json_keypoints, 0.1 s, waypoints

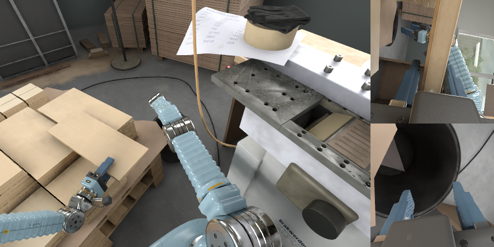R 754 -431 71, 28 -40 -87, 60 -64 49, 60. L 555 -46 188, 55 -83 0, 0 0 100, 36. Camera 40 -46 871, 57 -39 -73, -57 -82 0
{"right": {"points": [720.4, -382.6, 176.0, 729.9, -405.5, 52.0, 777.3, -456.6, 90.7]}, "left": {"points": [488.7, 54.3, 187.7, 554.8, -45.8, 215.8, 554.9, -45.7, 159.5]}}

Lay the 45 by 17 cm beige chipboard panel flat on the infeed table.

{"right": {"points": [720.3, -383.2, 176.0, 729.1, -405.7, 51.9, 776.7, -456.9, 90.1]}, "left": {"points": [490.6, 54.6, 188.2, 556.0, -46.2, 215.7, 555.9, -45.9, 159.4]}}
